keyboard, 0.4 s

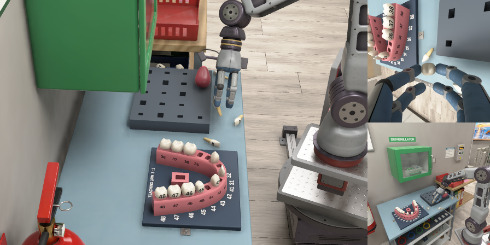R 139 1002 1425, -11 82 -56, -1 56 83, 21, tips 18 -18 146, 18 19 146, -18 15 145, -18 -13 145. Base. Camera 1100, 2 60 80, 100 -3 0

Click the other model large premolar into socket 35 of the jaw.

> a31 f1 w12 i11 q30 j19 x15
